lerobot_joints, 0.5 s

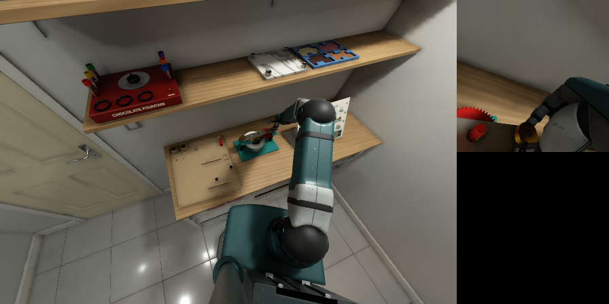R joints 2 62 79 2 0, 742 -14 177, 0 0 -100, 100 -4 0, 12, tips 13 29 124, 17 66 126, 7 45 70. Torso joints 886. Base. Head 10 58. Camera 8 184 963, 52 9 -85, 17 -99 0
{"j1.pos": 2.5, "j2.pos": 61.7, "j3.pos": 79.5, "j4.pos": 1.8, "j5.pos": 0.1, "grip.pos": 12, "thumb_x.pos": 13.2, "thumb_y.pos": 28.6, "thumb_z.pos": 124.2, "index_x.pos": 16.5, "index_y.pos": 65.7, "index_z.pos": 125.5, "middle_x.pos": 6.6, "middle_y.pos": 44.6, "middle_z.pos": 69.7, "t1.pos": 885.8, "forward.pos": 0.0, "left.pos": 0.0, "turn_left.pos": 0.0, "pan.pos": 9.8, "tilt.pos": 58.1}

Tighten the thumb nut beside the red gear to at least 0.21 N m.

{"j1.pos": 2.5, "j2.pos": 61.6, "j3.pos": 79.5, "j4.pos": 1.9, "j5.pos": 0.1, "grip.pos": 16, "thumb_x.pos": 3.8, "thumb_y.pos": 27.1, "thumb_z.pos": 124.2, "index_x.pos": 24.8, "index_y.pos": 68.1, "index_z.pos": 125.6, "middle_x.pos": 6.6, "middle_y.pos": 44.6, "middle_z.pos": 68.9, "t1.pos": 885.9, "forward.pos": 0.0, "left.pos": 0.0, "turn_left.pos": 0.0, "pan.pos": 9.9, "tilt.pos": 58.2}
